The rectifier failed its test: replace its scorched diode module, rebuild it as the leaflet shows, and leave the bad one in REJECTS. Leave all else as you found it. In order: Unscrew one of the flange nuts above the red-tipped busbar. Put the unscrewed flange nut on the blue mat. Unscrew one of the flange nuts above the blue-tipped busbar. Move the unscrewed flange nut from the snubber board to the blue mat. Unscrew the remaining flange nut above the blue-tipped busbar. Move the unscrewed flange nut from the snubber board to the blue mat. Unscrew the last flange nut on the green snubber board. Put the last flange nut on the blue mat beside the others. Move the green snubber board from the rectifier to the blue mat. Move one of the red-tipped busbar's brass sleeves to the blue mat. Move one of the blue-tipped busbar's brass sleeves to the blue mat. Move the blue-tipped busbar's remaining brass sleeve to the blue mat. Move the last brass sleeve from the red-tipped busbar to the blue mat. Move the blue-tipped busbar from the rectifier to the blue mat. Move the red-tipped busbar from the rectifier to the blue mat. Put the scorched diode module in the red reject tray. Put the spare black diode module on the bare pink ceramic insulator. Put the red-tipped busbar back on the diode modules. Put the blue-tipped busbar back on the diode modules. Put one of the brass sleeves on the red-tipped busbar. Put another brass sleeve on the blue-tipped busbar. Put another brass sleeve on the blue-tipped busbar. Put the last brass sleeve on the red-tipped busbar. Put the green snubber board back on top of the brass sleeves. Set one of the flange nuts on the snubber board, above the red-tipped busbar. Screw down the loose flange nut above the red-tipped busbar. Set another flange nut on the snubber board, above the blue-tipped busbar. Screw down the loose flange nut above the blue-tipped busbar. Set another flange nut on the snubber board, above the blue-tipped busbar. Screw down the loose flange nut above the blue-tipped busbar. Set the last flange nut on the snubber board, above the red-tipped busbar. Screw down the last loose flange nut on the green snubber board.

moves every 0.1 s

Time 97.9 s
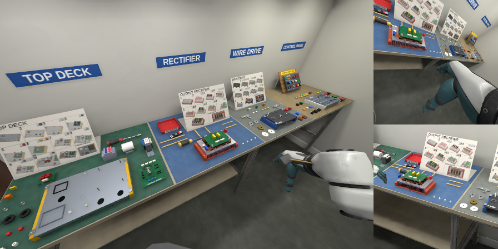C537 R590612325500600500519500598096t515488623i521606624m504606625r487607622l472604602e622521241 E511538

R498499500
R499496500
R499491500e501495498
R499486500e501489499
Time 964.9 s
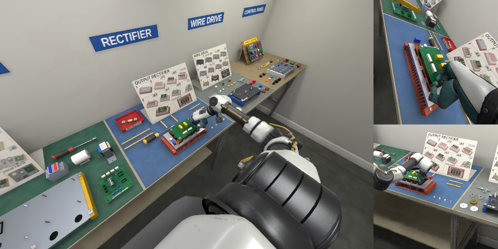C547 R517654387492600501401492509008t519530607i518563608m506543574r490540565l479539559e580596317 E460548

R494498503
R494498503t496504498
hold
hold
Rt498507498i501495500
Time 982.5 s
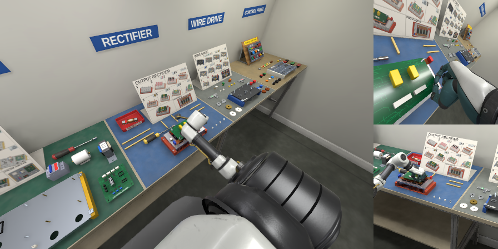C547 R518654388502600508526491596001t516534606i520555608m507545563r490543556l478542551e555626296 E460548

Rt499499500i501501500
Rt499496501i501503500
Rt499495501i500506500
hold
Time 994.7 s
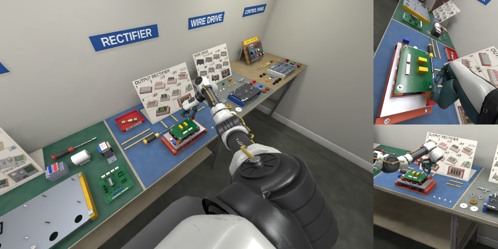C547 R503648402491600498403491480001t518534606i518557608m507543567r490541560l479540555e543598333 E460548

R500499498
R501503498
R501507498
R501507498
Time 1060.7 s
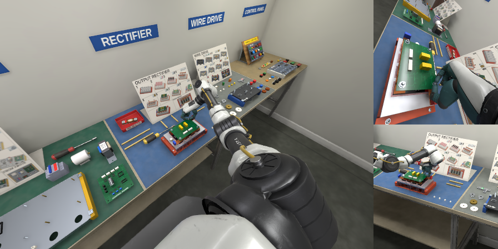C547 R503654403491600498402491480001t518534606i518556608m507543573r490540565l479539558e541598333 E460548

R500498499500518499500r500500498l500500498
R501498498500528500500m500500498
R501499498500532500500r500501499
R501499498500536500500
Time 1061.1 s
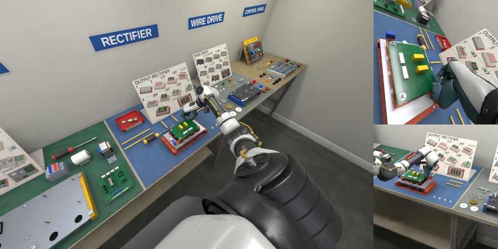C547 R503654403492600501401492514001t517534606i519556608m507543570r490541563l479540556e553605325 E460548

R501499498501539500500
R500499498501540500500
R500499498501541500500
R500498498501541501500
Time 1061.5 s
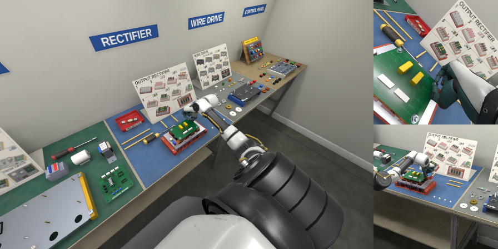C547 R504654403494600505424492565001t517534606i519557608m507543570r490541562l479540556e561612314 E460548

R500498497501542500500
R500499497500544500500
R500499497500547500500
R500498497500551499500
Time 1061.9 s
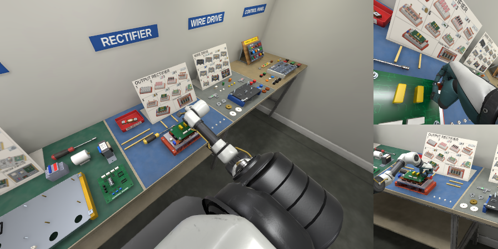C547 R504654403497600508477492597001t517534606i519557608m507543570r490541562l479540556e551621306 E460548

R499498497500548499500t502504498i501494497m500501499r500500499l500500499
R498498498501529499500
R499498498501511499500t502505497i501493496m500500498r500500498l500501499
hold
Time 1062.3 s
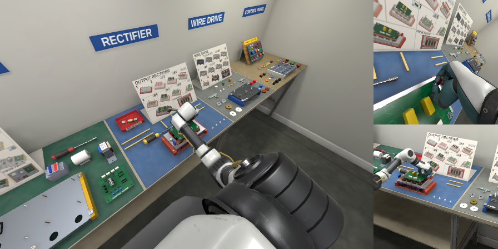C547 R505654402501600509521491597001t517534606i519557608m507544569r490541561l478540555e537624304 E460548

hold
Rt501504498i501495497l500500499
Rt500501500i500499500l500499500
Rt500498500i500502500m500500501r500500501
Rt500496500i500504500l500500501
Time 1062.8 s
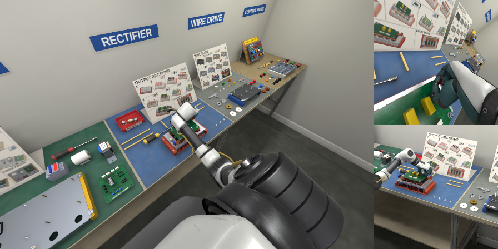C547 R505654402502600509521491597002t517534606i518557608m507544568r490541560l478540555e536624304 E460548

Rt500495501i500504500
Rt500499500i499504500
R500498500500493500500m500500503r500500502l501500502
R500497500500474500500
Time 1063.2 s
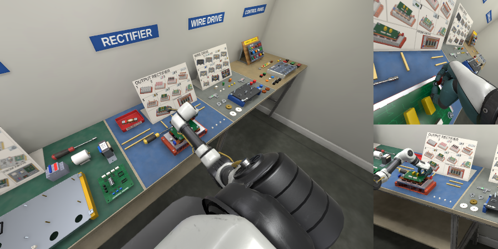C547 R505654403501600509518491598007t517531606i518562608m507543569r490541562l478540556e538624305 E460548

R500496500500456500500m500500503r500500502
R500496500500451500500m500500502r500500502l500500501
R499496500500452500500m500500502l500500501
R498497499500454501500i500500499r500500502l500500501
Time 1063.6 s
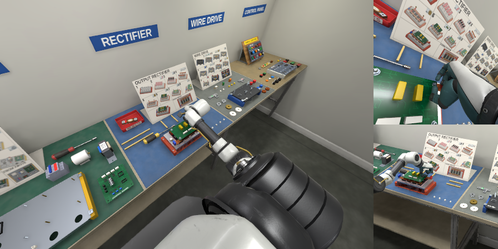C547 R504653403497600508455492589007t517531606i518563608m507543573r490541564l479540558e556618309 E460548

R498498499500456501500m500500502r500499501
R499498500499458501500r500499501l500499501
R499498500499458500500
R499498500500459501500
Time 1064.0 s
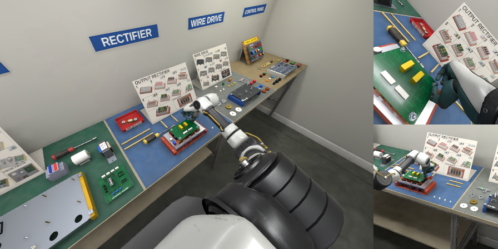C547 R504653403494600504412493547007t517531606i518563608m507543574r490540566l478539559e561609318 E460548

R498498499500461501500
R498498499500465501500
R498499498500467500500
R498499498500470500500
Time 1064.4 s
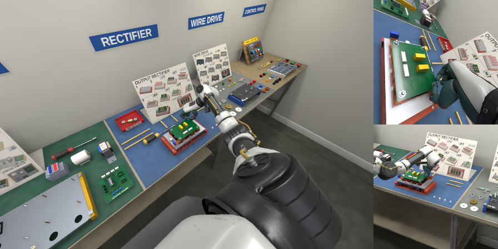C547 R503654403492600500400492496007t517531606i518563608m507543574r490540566l478539559e548602329 E460548

R498498497500481500500
hold
hold
R501498498500500500500
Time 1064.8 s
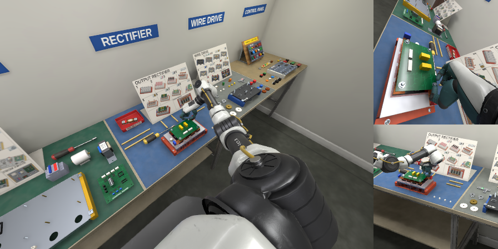C547 R503654402492600499402491480007t517531606i518563608m507543574r490540566l478539559e542598333 E460548

hold
hold
Rt500505500i500495500
hold
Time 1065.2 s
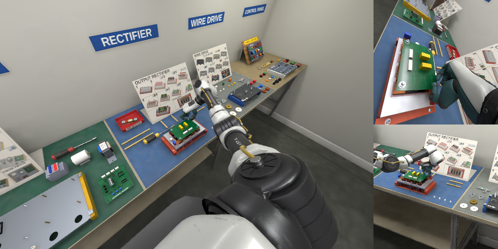C547 R503654402491600498402491480005t517532606i518562608m507543574r490540566l478539559e541598333 E460548

Rt500503500i501495500
Rt500498500i501495500
Ri501495500
Rt500501499i500499499
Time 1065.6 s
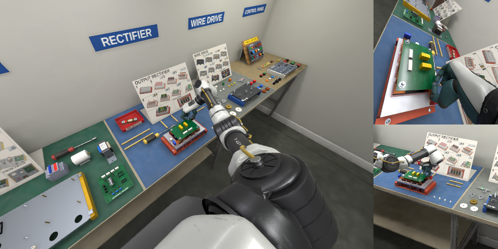C547 R503654403491600498402491480003t517532607i519556608m507543574r490540566l478539559e541598333 E460548

Rt501508497i501496497m500500498r500501498l501500498
Rt501513494i501492495m500500497r500500497
R500498498500502500500t501509496i501494497m500500497l501501497
R501499499500513500500t500504498i500498499m500500497r500500497
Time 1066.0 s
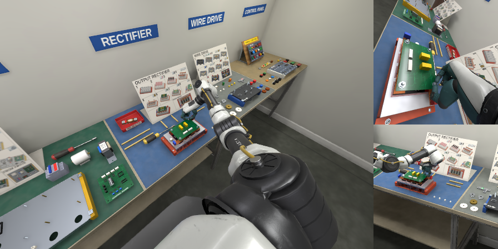C547 R503654403492600498402491481000t517534606i519555607m507543572r490540563l479539557e541598333 E460548

R501499499500525500500t500503498i500499499m500500497r500500497l500500498
R501499498500531500500m500500497r500500497l500500498
R502499498500535500500t501502498m500500497r499501498l500501498
R501499498500538500500t501504498i500496499l500501499
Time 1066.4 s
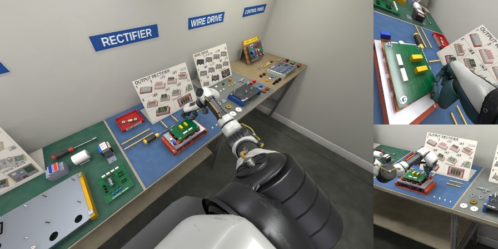C547 R503654403492600501403492522000t517535606i519556607m507543568r490540560l479540554e556606324 E460548

R500498498501540500500
R500498497501541500500t502505498i501495499
R500498497501541500500t502506497m500501501
R500499497500542500500t502507497i501494498
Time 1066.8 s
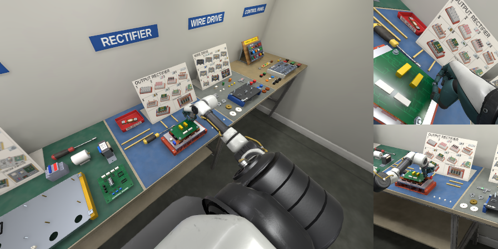C547 R504654403494600506430492571000t517534607i519556607m507544567r490541560l478541554e561613313 E460548

R500499497500543500500t502508496i501493497m499500500
R500499497501545500500
R499499497501549499500t502509495i501492496m500500499r500501499
R499499497500552499500
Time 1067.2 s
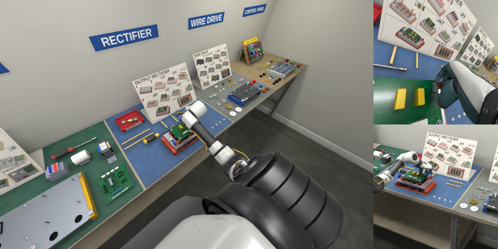C547 R505654403499600509488491599000t517535607i519555607m506544567r490541559l478541554e547623305 E460548

R499498497500538499500t503510495i502491496m500501498l500500499
hold
R499498498500504500500t503511494i502490495m500500498r500501499l500501499
Rt503512493r500501498l500501499
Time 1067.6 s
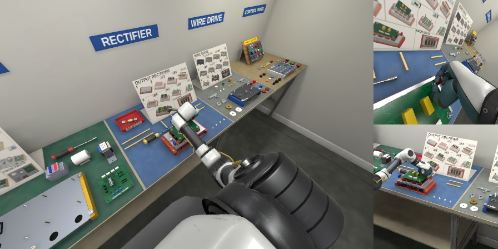C547 R505654402502600508521491597000t517535607i520555608m506545565r490542558l478541553e537624305 E460548

Ri501489494m500500499
Ri501490495l500500499
Rt501505498i500496498
Rt500499500i500501500r500500501l500500501
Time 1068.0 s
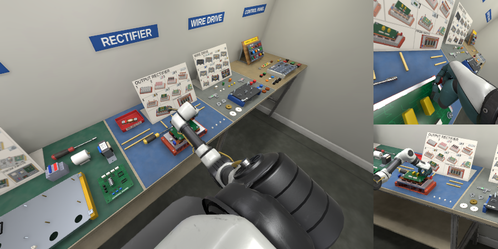C547 R505654402502600508521491597000t517535607i519555608m506545564r490543557l478541552e537624304 E460548

Rt500497500i501503500m500500501
R498499499t500495501i500505500
Rt500496500
Rt500498500i500502500
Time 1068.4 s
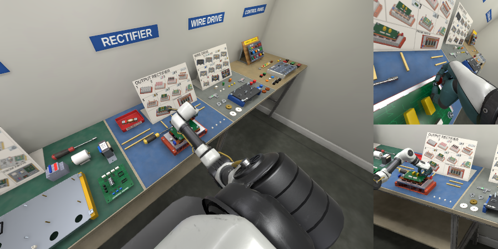C547 R505654402502600508521492597006t516531607i519560608m506545565r490543558l478542553e536624305 E460548

hold
R500498499500499499500
R500497500500482499500
R500496500500461500500
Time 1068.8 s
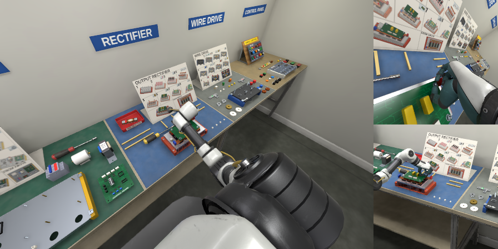C547 R505654403501600508504492600007t517530607i519561608m506545565r490543558l478542553e539624305 E460548

R501496500500451501500i499502500m500499502r500499501l501499501
R500496500500451501500t501501500m500499505r500500503l500500502
R499497499500454501500m500500506r500498506l501498503
R498497499500456501500m500500506l500499502
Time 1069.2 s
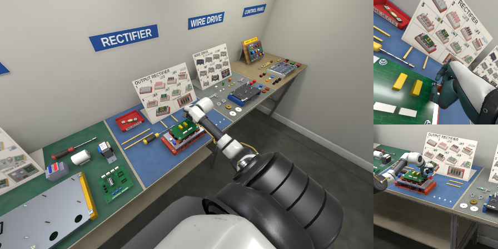C547 R504653403496600506440492580007t517531607i518562608m506544571r490541563l478540556e558617310 E460548

R498498499500457501500l500500502
R498498500500458501500r500500502l500500502
R498498500500458501500m500500501r500500502
R498498500500459501500m500500501
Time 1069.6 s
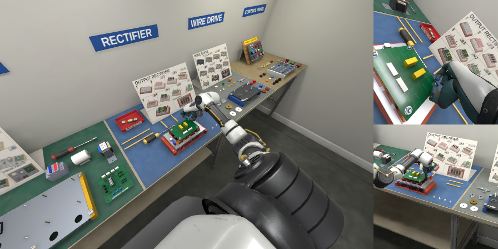C547 R503654403493600503406492532007t517531607i518563608m506543573r490540566l478540558e560608320 E460548

R498498499500462501500l501500501
R498499498500466501500
R498499498500468500500
R498498498499476500500l500499501
